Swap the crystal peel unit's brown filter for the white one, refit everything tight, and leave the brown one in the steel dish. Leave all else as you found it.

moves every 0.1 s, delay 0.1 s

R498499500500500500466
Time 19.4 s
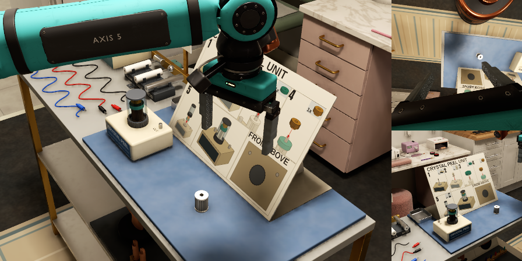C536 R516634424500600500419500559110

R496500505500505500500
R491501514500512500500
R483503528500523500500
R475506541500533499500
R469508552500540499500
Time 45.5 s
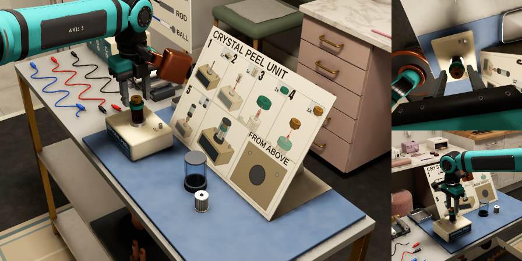C536 R461676521500600500582500557043

R499499500500500500468
hold
R499499499
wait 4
R499499499500491500500
R499499499500479500500
R499499499500461500500
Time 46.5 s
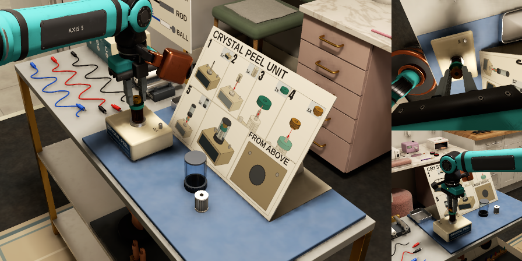C536 R461676521500600500579500561025

R499499499500448500500
R499499499500439500500
R499499499500436500500
R499499499500435500500
R499499499500435500500
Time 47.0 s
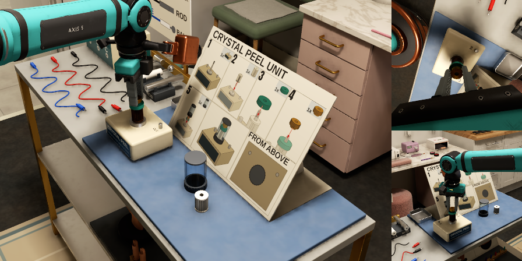C536 R461676521500600500519500598025

R499499499500435500500
R499499500500435501500
R499499500500435501500
R499499500500435500500
R499499499500436500500
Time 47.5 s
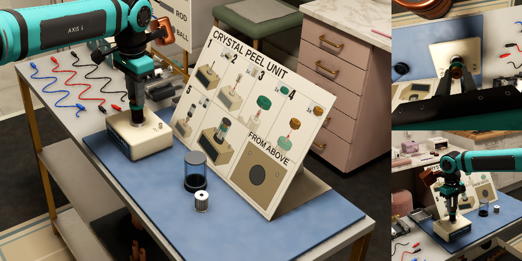C536 R461676521500600500422500562025

R499499499500436500500
R499499499500436500500
R499499499499435500500
R499499499499435500500
R499499499499436500500
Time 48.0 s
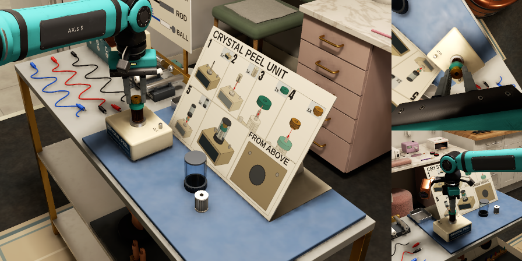C536 R461676521500600500402500479025

R499499499500436500500
R499499499499436500500
R499499499499436500500
R499499499499436500500
R499499499499436500500
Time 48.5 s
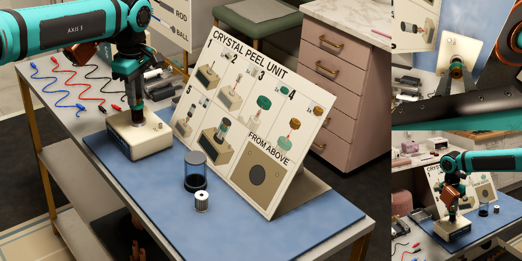C536 R461676521500600500472501404025

R499499499499435500500
R499499499499435500500
R499499499499439500500
R499499499499458500500
R499499499499479500500
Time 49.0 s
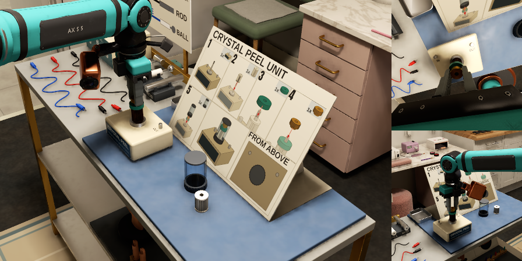C536 R461676521500600501557501418025

hold
hold
hold
R499499499500503500511
R499499499500509500500
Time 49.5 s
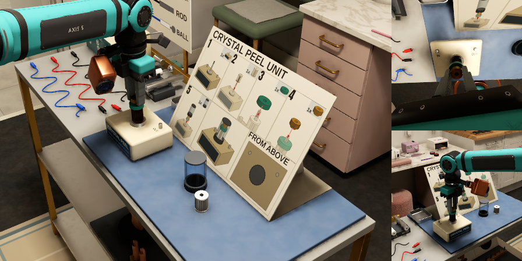C536 R461676521500600500571500429027

R499499499500527499500
R499499499500545499500
R499499499500558500500
R500499499500562500500
R500499499500563500500
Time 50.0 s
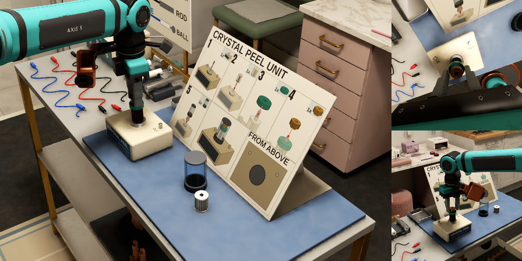C536 R460676521501600500533500405036

R500499499501564500500
R500498499501564500500
R500498499501564500500
R499499500501563500500
R499499499501563500500
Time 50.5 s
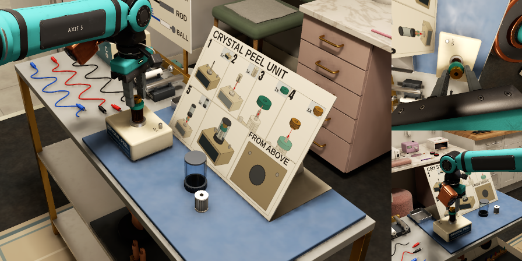C536 R461676521500600499433500426036

R499499499501563500500
R500499499501563500500
R500499499500563500500
R500499499500563500500
R499499499500564499500
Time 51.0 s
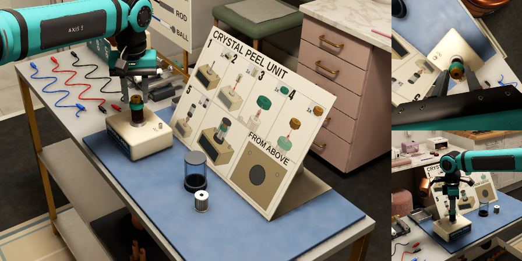C536 R461676521500600500400500504036

R499499499500564499500
R499499500500564499500
R500499500500563499500
R500499500500563499500
R499499499500563499500
